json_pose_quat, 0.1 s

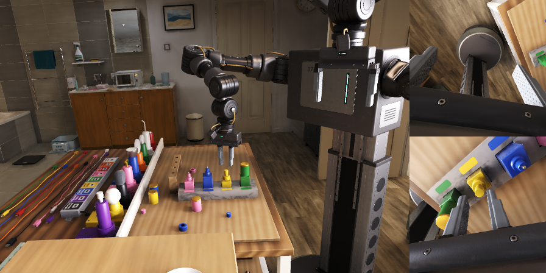R 427 -200 145, 0 0 -100, 54 -84 0, 27. L 380 219 433, 0 0 -100, 23 -97 0, 110. Base. Camera 1043 639 580, -51 -81 -30, -84 54 -5
{"right": {"position": [0.427, -0.200, 0.145], "rotation": [0.001, 0.960, 0.279, 0.002], "gripper": 0.027}, "left": {"position": [0.380, 0.219, 0.433], "rotation": [0.001, -0.993, -0.118, -0.001], "gripper": 0.110}, "base": [0.000, 0.000, 0.000]}

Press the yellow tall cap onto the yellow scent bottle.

{"right": {"position": [0.427, -0.199, 0.145]}, "left": {"position": [0.380, 0.220, 0.433]}, "base": [0.000, 0.000, 0.059]}
